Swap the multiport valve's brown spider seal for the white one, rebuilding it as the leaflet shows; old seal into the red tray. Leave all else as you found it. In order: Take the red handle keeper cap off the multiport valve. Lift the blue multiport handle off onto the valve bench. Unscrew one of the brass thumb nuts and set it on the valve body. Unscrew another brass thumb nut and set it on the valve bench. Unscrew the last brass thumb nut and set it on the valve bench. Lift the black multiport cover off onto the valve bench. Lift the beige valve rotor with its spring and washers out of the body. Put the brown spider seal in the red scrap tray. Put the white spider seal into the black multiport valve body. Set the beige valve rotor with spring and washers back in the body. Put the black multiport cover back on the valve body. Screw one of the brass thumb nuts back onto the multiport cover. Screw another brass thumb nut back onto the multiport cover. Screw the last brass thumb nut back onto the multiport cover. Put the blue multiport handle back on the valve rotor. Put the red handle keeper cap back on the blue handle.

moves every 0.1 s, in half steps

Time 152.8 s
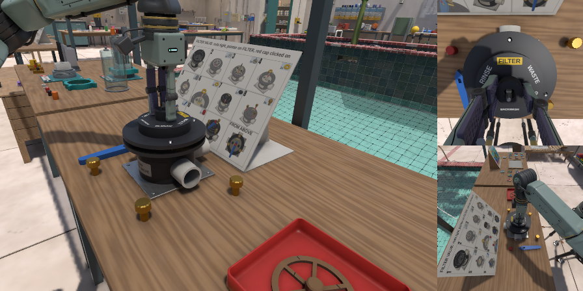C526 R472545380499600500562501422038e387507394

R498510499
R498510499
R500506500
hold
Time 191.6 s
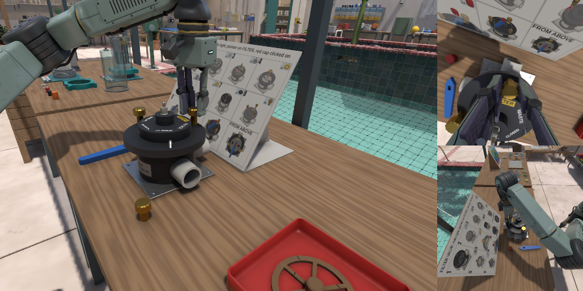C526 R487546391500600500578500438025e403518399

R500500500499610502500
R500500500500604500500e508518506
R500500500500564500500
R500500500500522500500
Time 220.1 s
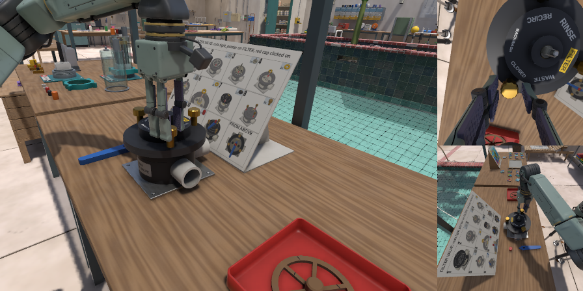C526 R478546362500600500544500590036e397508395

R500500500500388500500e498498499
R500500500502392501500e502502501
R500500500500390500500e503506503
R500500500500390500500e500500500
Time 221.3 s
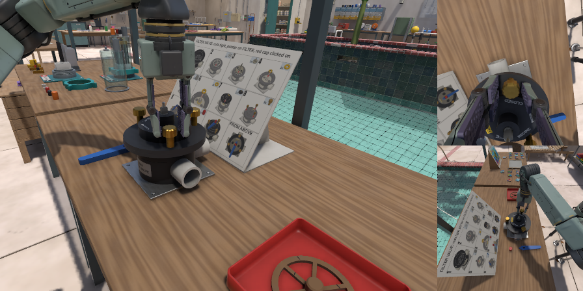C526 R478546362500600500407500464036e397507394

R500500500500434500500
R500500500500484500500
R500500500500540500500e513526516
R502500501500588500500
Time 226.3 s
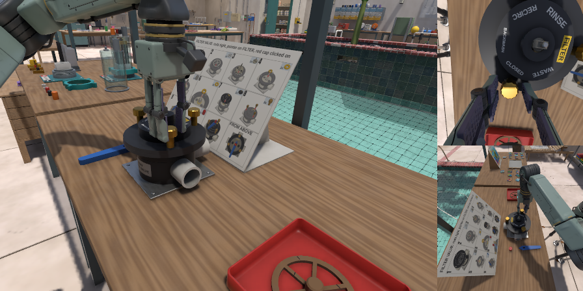C526 R478547362500600500569500572037e397508395

R500500500502390501500e502502501
R500500500502390501500e503506503
R500500500500392500500e500502500
R500500500500388500500e497500500
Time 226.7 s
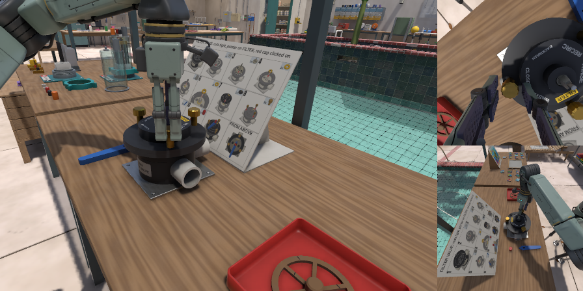C526 R478546362500600500484500599037e397509395

R500500500500388500500e502502501
R500500500500388500500e497494497
R500500500500390500500e495492496
R500500500502392501500e500500500
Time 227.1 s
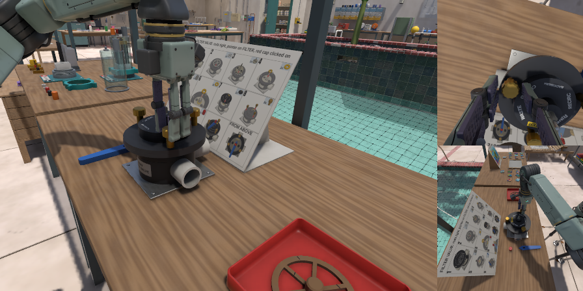C526 R478546362500600500416500554037e397508395

R500500500500390500500e503504503
R500500500500388500500e500500500
R500500500500388500500e498498499
R500500500500390500500e502504501
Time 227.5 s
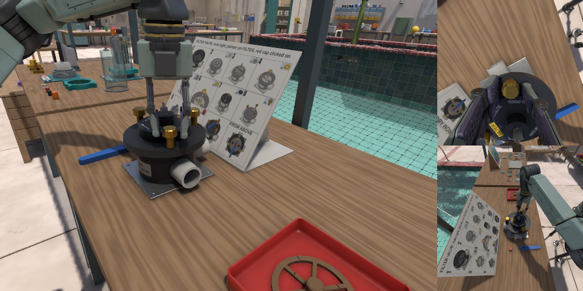C526 R478546362500600500401500484037e397508395

R500500500500396500483e497490495
R500500500500432500500
R500500500500482500500
R500500500500540500500
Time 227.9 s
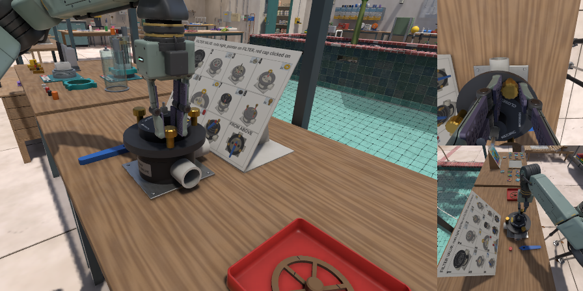C526 R478546362500600500418500443026e396506394

R502500501500588500500e527548524
R502500501500608500500
R502500501500614500493
R502500501500612500504e514528511
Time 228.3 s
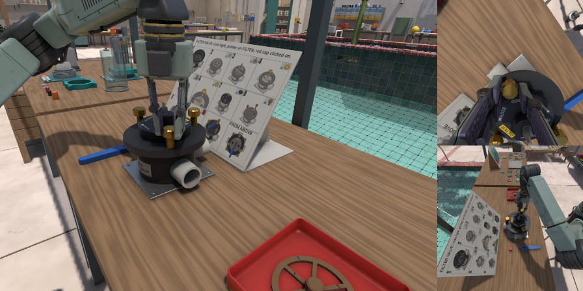C526 R478546362500600500402500517025e401516399

R502500501498614499500e500502500
R502500501498614499500e495492496
R502500501500612500500e503506503
R502500501500612500500e503504503
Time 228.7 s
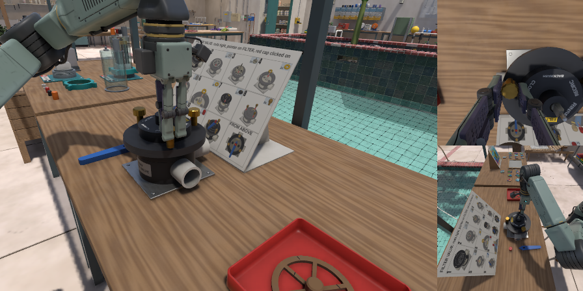C526 R478546362500600500447500585025e402517399

R502500501498610499500e498496499
R502500501498614499500e498498499
R502500501498610499500e500502500
R503500500498612499500e502504501
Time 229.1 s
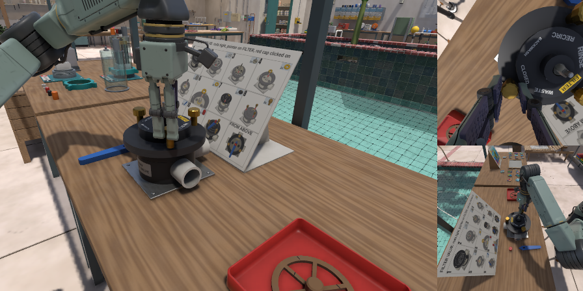C526 R478547362500600500528500596025e402516399

R503500500498612499500e502504501
R503500500498614499500e500500500
R502500501498614499500e496496499
R502500501498610499500e503506503
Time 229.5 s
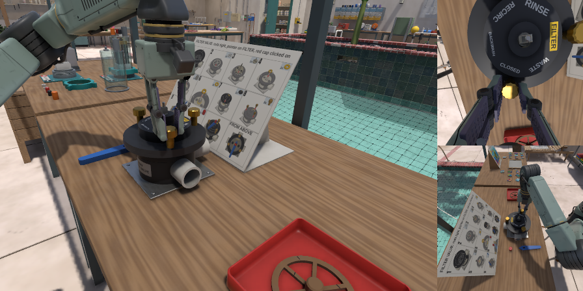C526 R478547362500600500590500543025e401516399

R502500501500612500500e506508502
R503500500500612500500e501498498
R503500500500612500500e497492497
R502500501500610500500e502504501
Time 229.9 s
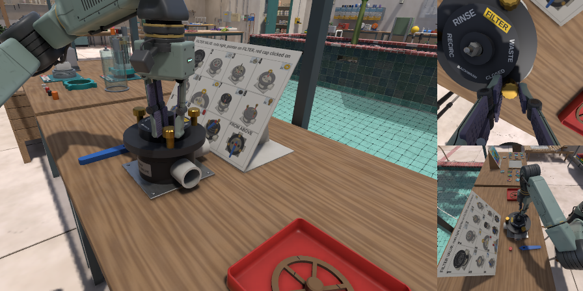C526 R478547362500600500592500461025e401516399

R502500501500610500500e502504501
R502500501500610500500e498498499
R502500501500610500500e504504501
R502500501500614500500e503504503
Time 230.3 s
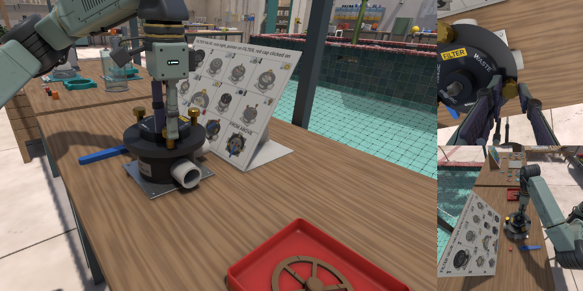C526 R478547362500600500533500406025e402517399

R502500501500604500500e506512505
R502500501500564500500
hold
hold
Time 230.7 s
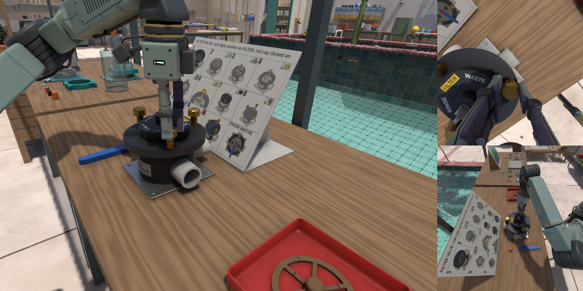C526 R478547362500600500494500400025e403519400

hold
R502500501500456500512
R502500501500412500500e474456484
R500500500500394500500
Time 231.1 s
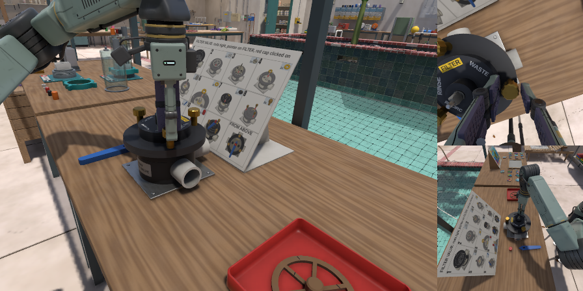C526 R478547362500600500536500407037e401515398

R500500500500396500500
R500500500500396500500e486476489
R500500500500396500500e494496498
R500500500501394498500e497500500
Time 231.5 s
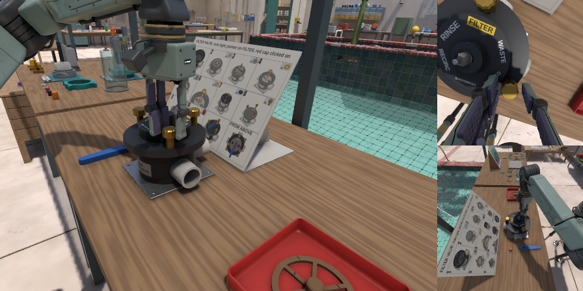C526 R478547362500600500591500459037e397509395

R500500500501394498500e497500500
R500498500500394500500e498498499
R500500500500396500500e498498499
R500500500500394500500e500500500
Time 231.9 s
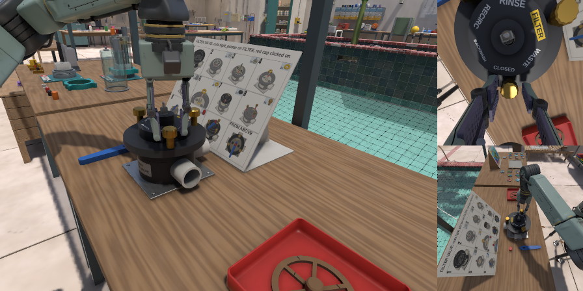C526 R478547362500600500593500537037e397508395

R500500500500396500500e502506504
R500500500500396500500e498498499
R500500500500394500500e497494497
R500500500500396500500e502502501
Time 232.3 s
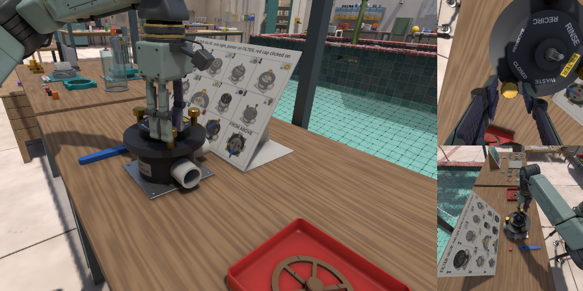C526 R478547362500600500538500592037e397508395

R500500500500396500500e505508504
R500500500500396500500e502504501
R500500500500396500500e500500500
R500500500500394500500e500500500
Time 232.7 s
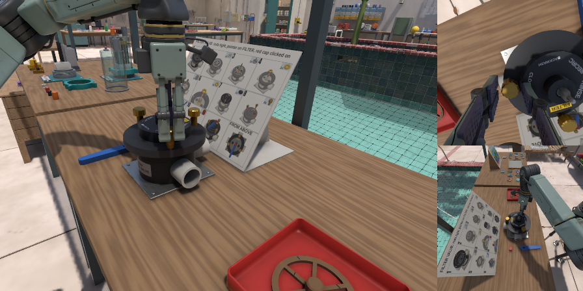C526 R478547362500600500461500592037e397509395

R500500500500404500479e498494496
R500500500500438500500
R500500500500484500500
R499500502500538500500
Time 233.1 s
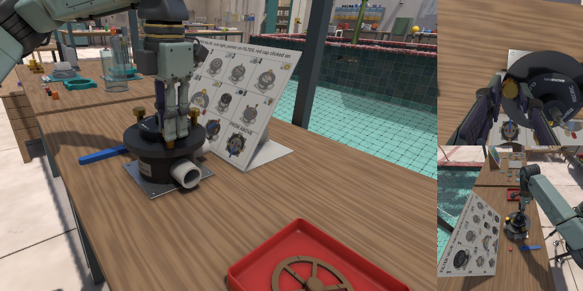C526 R478547362500600500434500575026e396507394

R500500500500582500500
R501500498500602500500
R501500498500606500500e523538516
R500500500500606500500e515524510
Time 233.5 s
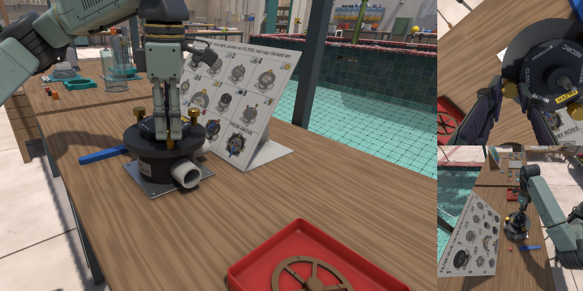C526 R478547362500600500493500600025e401516398

R500500500500606500500e503506503
R500500500500604500500e502504501
R500500500500604500500e502504501
R500500500500604500500e497494497
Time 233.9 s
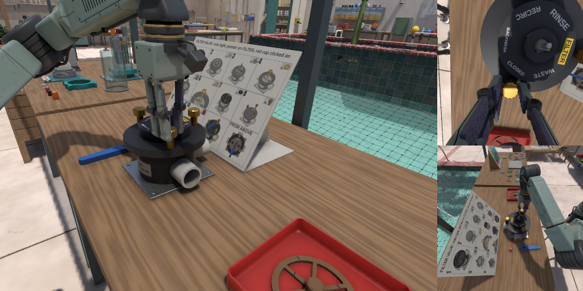C526 R478547362500600500566500575025e402517399

R502500501500606500500e498498499
R502500501499604502500e502502501
R500500503499604502500e497492497
R500500503500604500500e500500500
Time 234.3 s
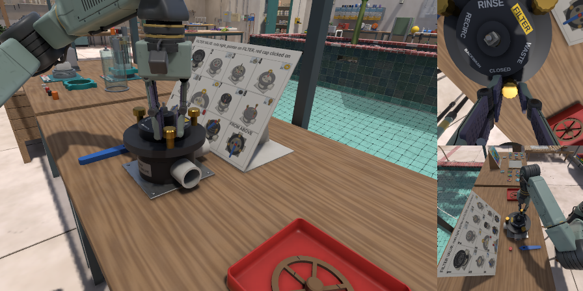C526 R478547362500600500600500496025e401516399

R502500501500602500500e503506503
R502500501500606500500e503500500
R502500501500604500500e500498500
R502500501500604500500e498498499
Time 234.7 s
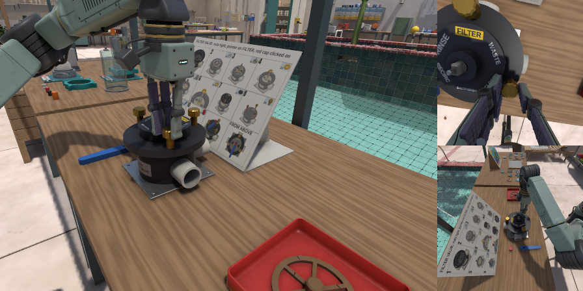C526 R478547362500600500568500427025e402517399

R502500501500600500500e500500500
R502500501501566498500
R502500501501526498500
hold
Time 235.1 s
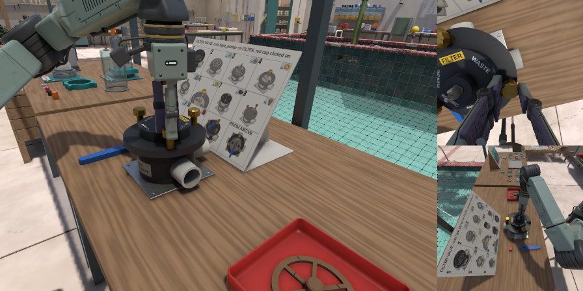C526 R478547362500600500536500407025e402517399

hold
R500500500500500500500
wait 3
R500500500500500500512
hold
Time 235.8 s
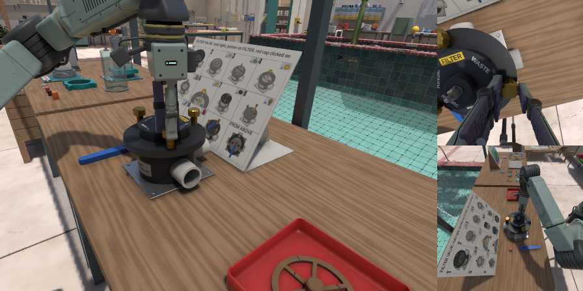C526 R478547362500600500535500407027e402518399

hold
hold
hold
R500484500
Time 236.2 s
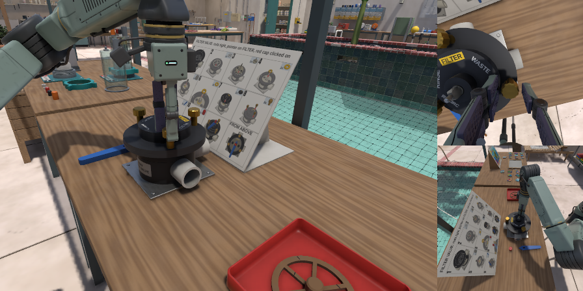C526 R478546362500600500536500407037e402518399

R500466500500498500503
R489464501500496500500
R471476504500494500500
R450490508500492500500
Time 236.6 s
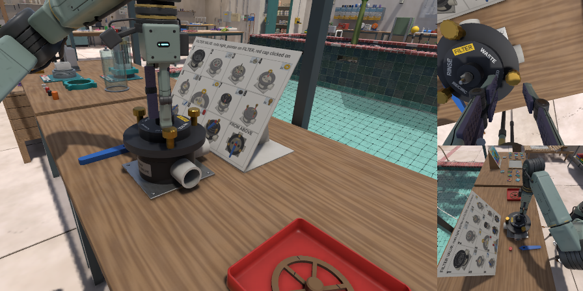C526 R474540363500600500539500408040e400515398

R433500513500488500500e429506504
R420510520500486500500e400494493
R414520530500486500500e388500489
R416526540499486502500e389508484
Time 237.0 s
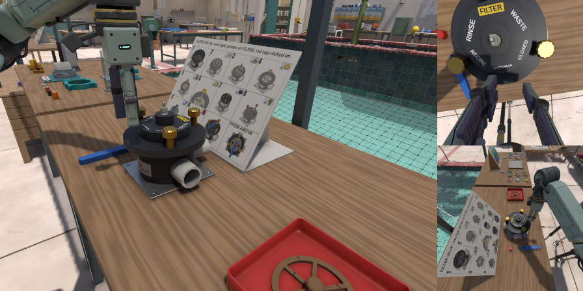C526 R456543368501600500548500412040e380515397

R421534549499484502500e388510476
R431538557499484502500e402522477
R435542564500486500500e409516470
R447546568502486501500e424512469
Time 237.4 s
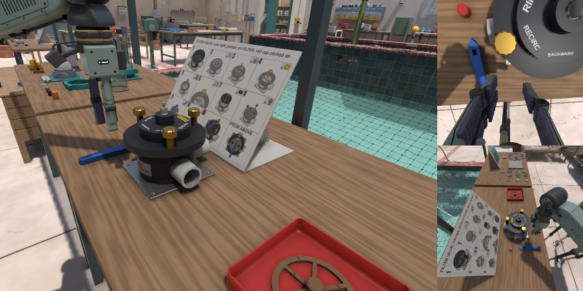C526 R441552381501600500558500418040e358519392

R456548567500486503500e442522479
R469548560500486500500e455512479
R476550555500486500500e464500478
R482546542502490501500e477504487
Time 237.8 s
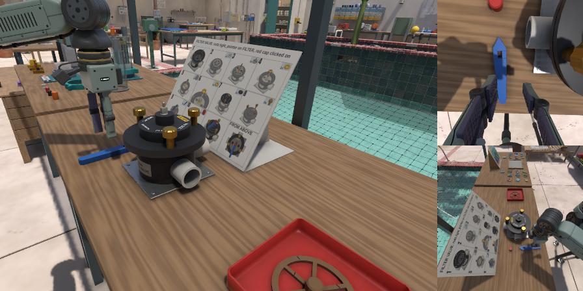C526 R434563393500600499566499425040e347522387

R489544530502492501500
R496538517503494500500
R498528509501494498500
R497516503
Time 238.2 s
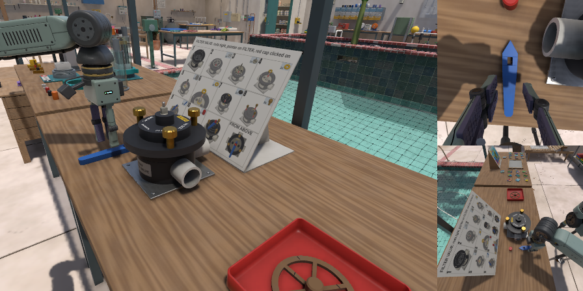C526 R433570397500600500569500428040e345525387

hold
hold
hold
R502516501500504500500
R502532501500506500500
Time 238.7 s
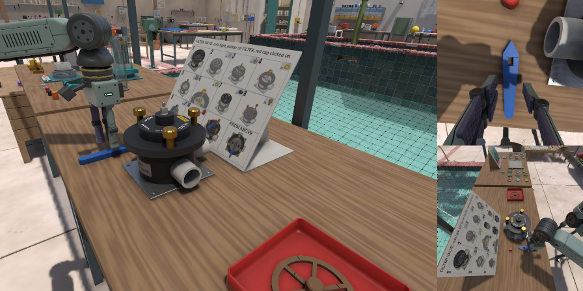C526 R433572397500600500569500427040e344526387

R502534501500506500500
R500526500502504501480
R500514500
R500504500500498500500
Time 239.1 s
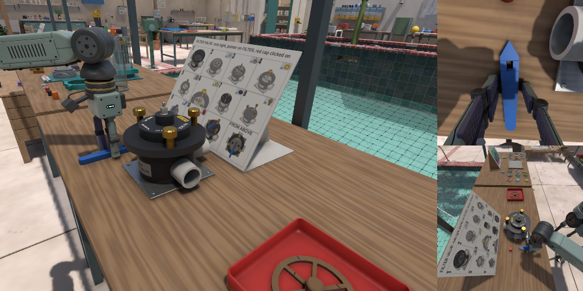C526 R433577397500600500566500425035e344529388

hold
hold
hold
hold
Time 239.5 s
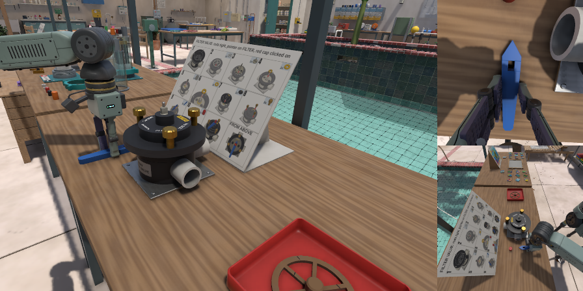C526 R433577397500600500567500426024e344529388

R500500500500500500495
hold
hold
R500480500
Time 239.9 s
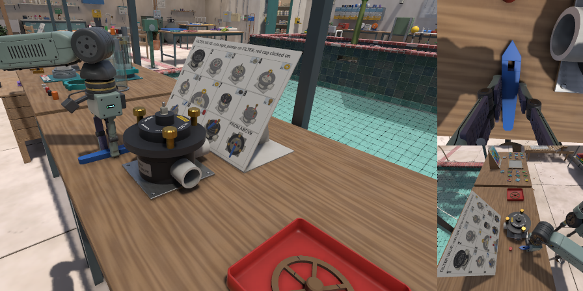C526 R433577397500600500567500426024e344529388

R501458498
R501440498
R505426497e515458494
R509414492499500502500e521450494
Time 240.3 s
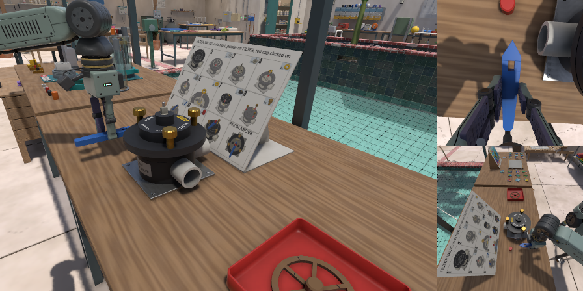C526 R434563397500600500567500426024e346523387

R516406487e529448496
R525410482499502502500e537454502
R535410477e550464512
R544418468e562478522
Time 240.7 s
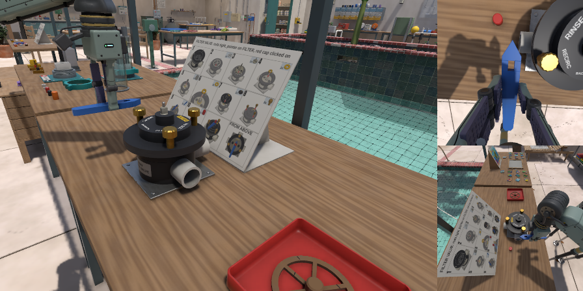C526 R440543392499600500566500425024e354513387

R552426462e572478522
R558442457e573470515
R565456452e575472512
R565472452500502500500e572474507
